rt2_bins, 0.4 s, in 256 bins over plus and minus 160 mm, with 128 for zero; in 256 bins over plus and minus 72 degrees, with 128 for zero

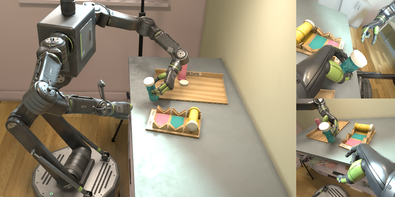R 303 -139 94, -23 68 -70, 95 32 0, 43, tips 15 7 125, 15 86 125, 6 44 74, -10 40 66, -22 39 60. L 413 61 108, -79 -25 -56, -42 88 20, 36, tips 15 -20 124, 24 -71 126, 6 -71 125, -10 -42 56, -22 -41 51. Base. Camera 646 -1458 1081, -14 82 -56, 98 20 5

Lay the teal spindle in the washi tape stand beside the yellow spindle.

0 128 128 128 128 128 128 141 128 128 128 128 128 128 128 128 128 128 128 128 128 128 128 148 111 130 144 111 143 199 128 128 128 128 128 128 128 128 128 128 128 128 128 128 128 128 128 128
